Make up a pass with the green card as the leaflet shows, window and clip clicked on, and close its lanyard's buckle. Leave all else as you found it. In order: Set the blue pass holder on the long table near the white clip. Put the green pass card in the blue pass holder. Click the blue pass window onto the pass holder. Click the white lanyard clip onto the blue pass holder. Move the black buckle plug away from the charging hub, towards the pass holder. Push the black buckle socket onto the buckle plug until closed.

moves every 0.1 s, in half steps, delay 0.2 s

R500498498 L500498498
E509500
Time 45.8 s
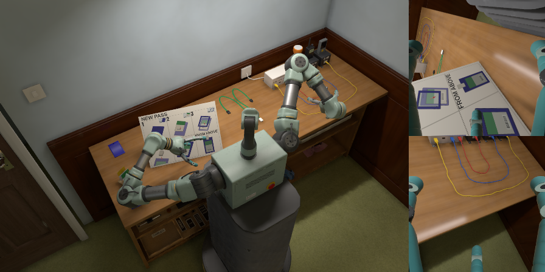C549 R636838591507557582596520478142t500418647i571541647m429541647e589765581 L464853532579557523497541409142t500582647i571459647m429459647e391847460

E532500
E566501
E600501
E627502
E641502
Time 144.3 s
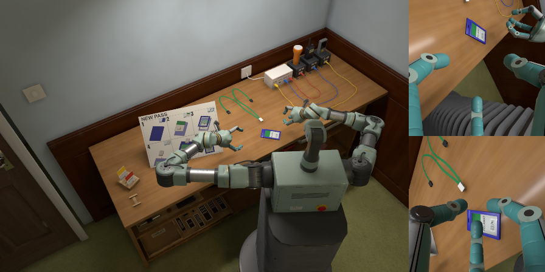C549 R586871602460572557540570440030t500477646i520512646m480511646e675833543 L518857552567554550543416533081t500548647i542476647m458476647e438813465

R392528561493516493500
R409534556493514495500e368500522
R438542543e401500512
R461544532
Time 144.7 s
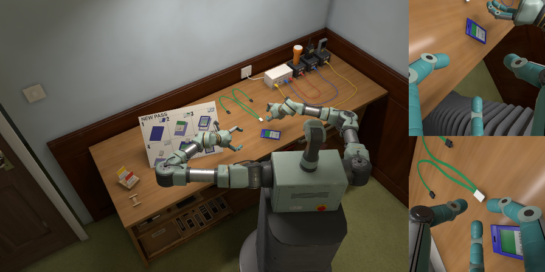C549 R565877614469576557536565433030t500477646i520512646m480511646e648833551 L518857552567554550543416533081t500548647i542476647m458476647e438813465

R484536522500502500500
R493526513
R500512504
R500504500502500500500
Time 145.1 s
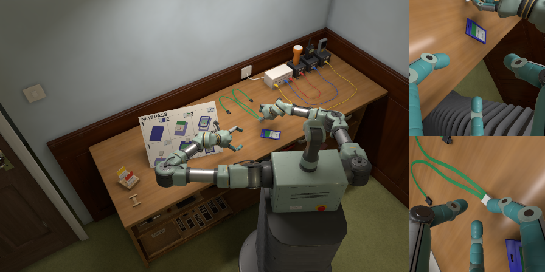C549 R560884619470577557535564432030t500477646i520512646m480511646e639834551 L518857552567554550543416533081t500548647i542476647m458476647e438813465

R502498498 L502498498
hold
hold
hold
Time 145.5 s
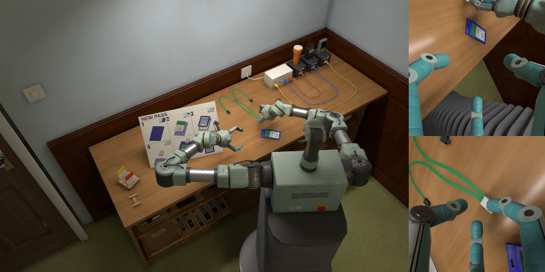C549 R559885619470576557535564432030t500477646i520512646m480511646e639835551 L518857552567554550543416533081t500548647i542476647m458476647e438813465

hold
R506496497 L504498500
R508496497 L506498499
hold
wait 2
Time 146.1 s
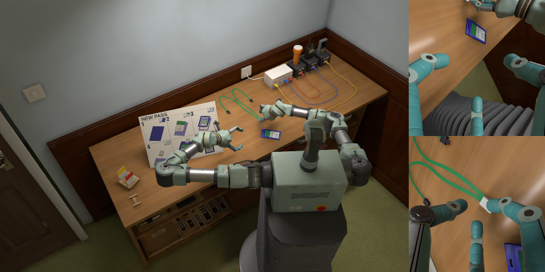C549 R560885619470576557535564432030t500477646i520512646m480511646e640835551 L518857552567554550543416533081t500548647i542476647m458476647e438813466

R500502502
R497508508500498500500
R493518515
R490526517500496500500
R490532517500496500500
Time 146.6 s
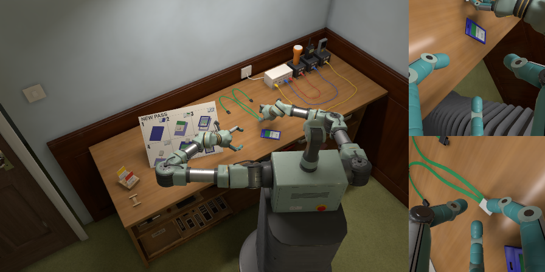C549 R560886620470577557536564432030t500477646i520512646m480511646e639835551 L518857552567554550543416533081t500548647i542476647m458476647e438813466

R493532513
R497526506
R500520502
hold
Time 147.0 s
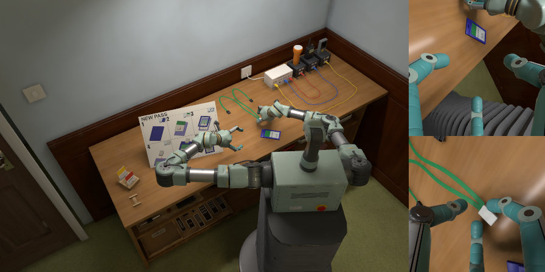C549 R558893624469577556537564433030t500477646i520512646m480511646e634839550 L518857552567554550543416533081t500548647i542476647m458476647e438813466

R502504498
hold
hold
R502498498t500508500i493497500m507497500
Rt500501500i498500500m501500500
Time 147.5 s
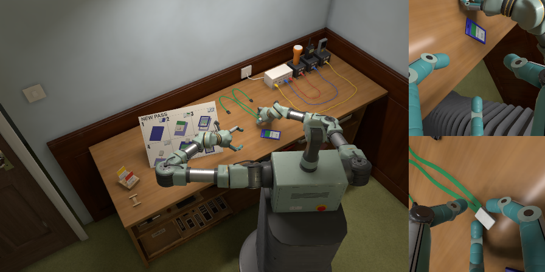C549 R558894624469577556537564433029t500477646i520511646m480511646e633841549 L518857552567554550543416533081t500548647i542476647m458476647e438813466

Rt500505498i493497498m506497498
Rt500509496i489494495m511494495
Rt500512495i486492493m514492493
hold
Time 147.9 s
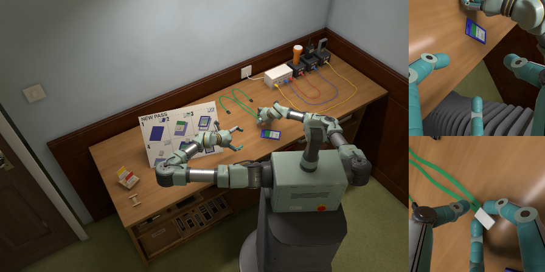C549 R558895624469577556537564433020t500482646i516509646m484509646e633841549 L518857552567554550543416533081t500548647i542476647m458476647e438813466

Rt500503499
hold
R502492498m512498495
R502486498
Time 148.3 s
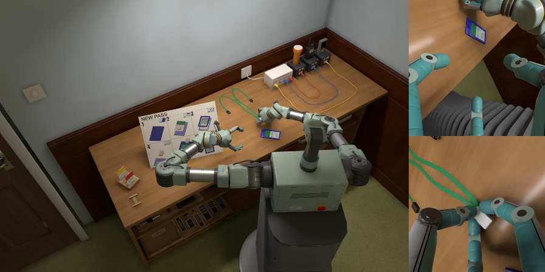C549 R558894624469577556537564433010t500491642i514504645m485504644e633841549 L518857552567554550543416533081t500548647i542476647m458476647e438813466

R502474498
R502464498i488498495
R502462498
R502466496
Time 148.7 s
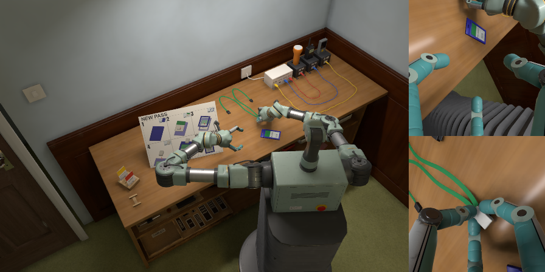C549 R558891624469577556537564433010t500491642i515504645m485504645e634839550 L518857552567554550543416533081t500548647i542476647m458476647e438813466

R502476498
hold
hold
hold
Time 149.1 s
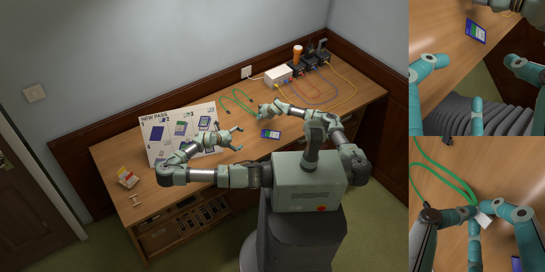C549 R558887624469577556537564433010t500491642i515504645m485504645e634836551 L518857552567554550543416533081t500548647i542476647m458476647e438813466

R501498490500492502500
R500498480500484502500
R499498466502472502500
R493498452502460504500
R492498439503448506500
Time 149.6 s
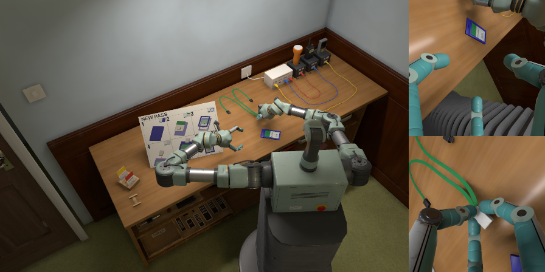C549 R557887622465576554541564435010t500491642i515504645m485504645e637837551 L518857552567554550543416533081t500548647i542476647m458476647e438813466

R489498431503440506500
R488498427503436506500
R487500429503436506500
R491504435503440506500 L502498498
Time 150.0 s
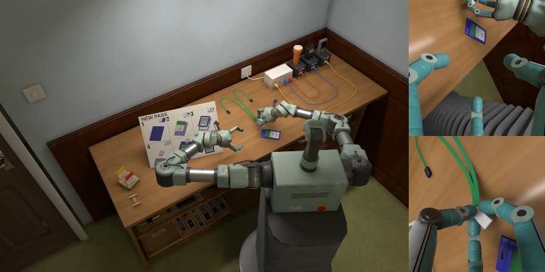C549 R555887611448574542557567452010t500491642i515504645m485504645e647839550 L518857552567554550543416533081t500548647i542476647m458476647e438813466

R494510442503448506500
R499518456502462504500t500501499
R503522470502476502500
R506522483
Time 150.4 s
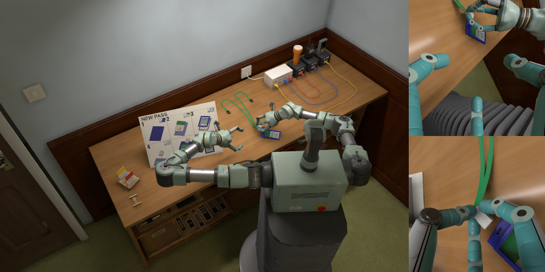C549 R553888601435572524567569474010t500491642i515504645m485504645e651841549 L518857552567554550543416533081t500548647i542476647m458476647e438813466

R507516491500496500500
R506508495
R504502498
hold
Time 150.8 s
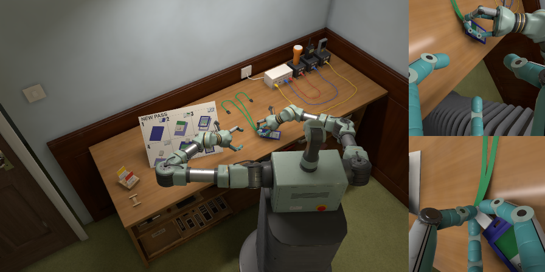C549 R553893596432572517569570482009t500492642i515504645m485504645e652844547 L518857552567554550543416533081t500548647i542476647m458476647e438813466

Ri488499495
Rt500500501
hold
R504496498
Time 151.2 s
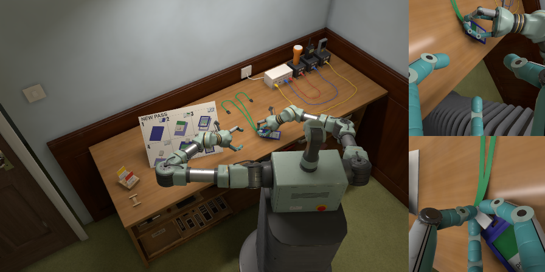C549 R553893597432572517569570481010t500492642i514504645m485504645e652844547 L518857552567554550543416533081t500548647i542476647m458476647e438813466

R508498497
R512498497
R512500495
R510500495
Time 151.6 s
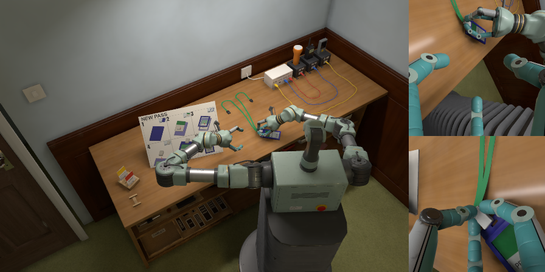C549 R554893597433572517569570481010t500492642i514504645m485504645e652844547 L518857552567554550543416533081t500548647i542476647m458476647e438813466

R506504495
R504504498t500500499m512499495
R502506498
hold
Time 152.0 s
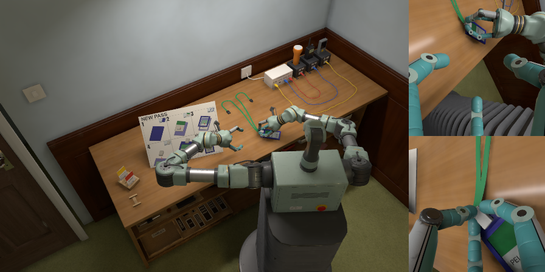C549 R555894596432572517569570481010t500492642i514504645m485504645e654844547 L518857552567554550543416533081t500548647i542476647m458476647e438813466

R502502498i488498495m512498495
R502500498
Rt500500501
hold
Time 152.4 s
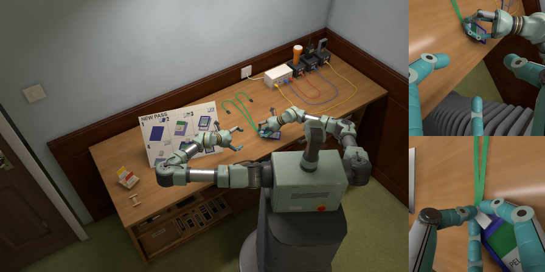C549 R555895596432572517569570482009t500492641i514504645m485504645e653845547 L518857552567554550543416533081t500548647i542476647m458476647e438813466

hold
hold
R500496498i491498496m509498496
R498494498i497499499m503499499
Rt500499500i501500500m499500500
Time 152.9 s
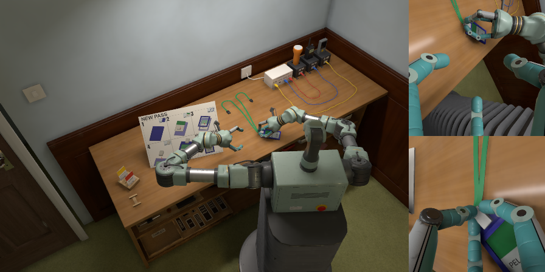C549 R555895596433572517569570481009t500492642i514504645m485504645e653845547 L518857552567554550543416533081t500548647i542476647m458476647e438813466

R500492498t500498500i502501500m498501500
R502488498t500496500i503502500m497502500
R504484498m498502500
R506480497t500496501i501502500
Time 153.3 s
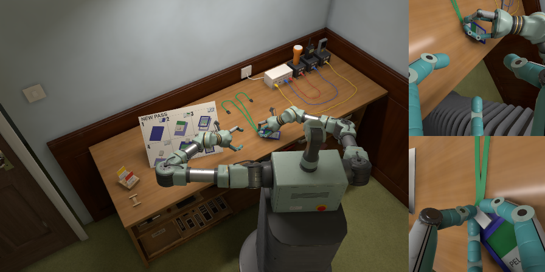C549 R555895596433572517569570481012t500491642i516504645m484504645e653845547 L518857552567554550543416533081t500548647i542476647m458476647e438813466

R508476495t500494502i501503501m500503501
R514476495t500493503i501504501m499504501
R519478492t500493503i501504501m499504501
R521486494i501503501m499503501
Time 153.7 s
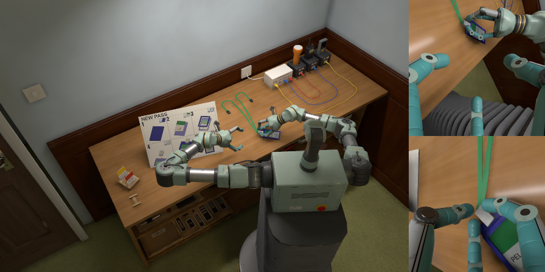C549 R555892596432572517569570482019t500486643i518506645m482506645e654843547 L518857552567554550543416533081t500548647i542476647m458476647e438813466

R516490494t500497501
R510494495
Ri500501500
hold
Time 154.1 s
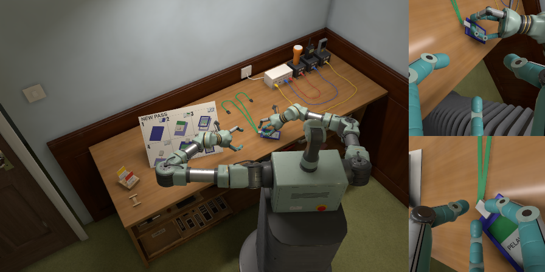C549 R558889595433572517569570481026t500479646i519510646m481510646e657842547 L518857552567554550543416533081t500548647i542476647m458476647e438813466

hold
hold
hold
hold
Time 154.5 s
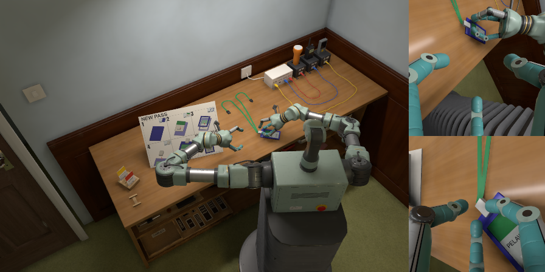C549 R559889595432572517569570482027t500478646i519511646m481510646e658842547 L518857552567554550543416533081t500548647i542476647m458476647e438813466

hold
hold
hold
hold
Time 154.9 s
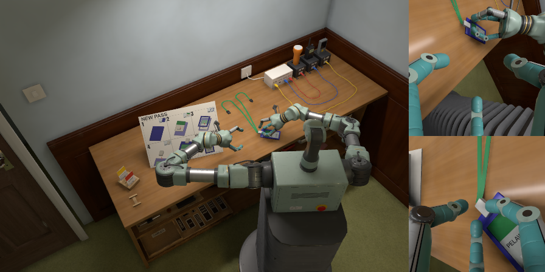C549 R559889595432572517569570481027t500478646i519511646m481510646e658842547 L518857552567554550543416533081t500548647i542476647m458476647e438813466

hold
hold
hold
hold
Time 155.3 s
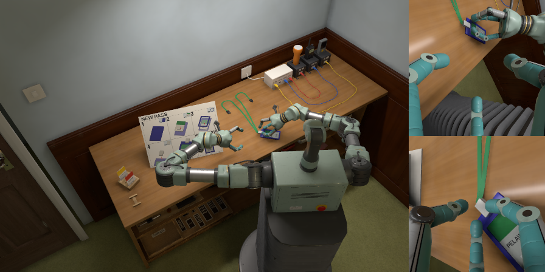C549 R559889595432572517569570481027t500478646i519511646m481510646e658842547 L518857552567554550543416533081t500548647i542476647m458476647e438813466

hold
hold
R500498498t500504500i496498500m504498500
R500502498502500502500
